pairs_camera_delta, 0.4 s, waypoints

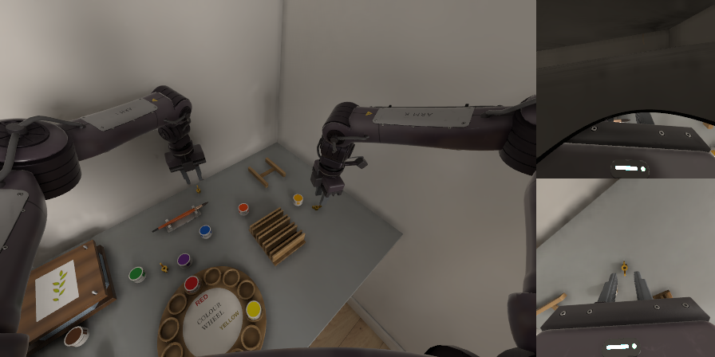R 172 60 663, 0 67 74, 21 72 -66, 30. L -262 0 716, 0 68 74, 90 -32 30, 30. Base. Camera 601, 0 -68 -74

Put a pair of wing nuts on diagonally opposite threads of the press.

R: position x=-1 y=+37 z=+45 rotation rx=-0.3 ry=-0.2 rz=-0.3 | L: position x=+3 y=+41 z=+42 rotation rx=+0.2 ry=+4.4 rz=+4.4 | base forward=+0 left=+0 turn_left=+0.0
